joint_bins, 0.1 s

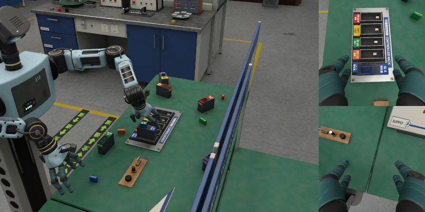R joints -22 125 20 131 94 -47 134, 450 -237 158, 39 11 -92, 26 -96 0, 102, tips 19 -60 131, 19 59 131, -19 59 131, -19 -59 131. L joints 95 30 -100 84 -103 104 51, 531 228 117, 2 47 -88, 100 -3 1, 100, tips 18 58 131, 19 -58 131, -19 -58 131, -19 59 131. Torso joints 646. Base. Camera 1017 -835 939, -31 78 -54, 93 37 -1

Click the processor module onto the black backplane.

128 128 128 128 128 128 128 234 128 128 128 128 128 128 128 128 128 128 128 128 132 146 125 143 122 124 117 233 128 128 128 128 128 128 128 128 128 128 128 128 128 128 128 128
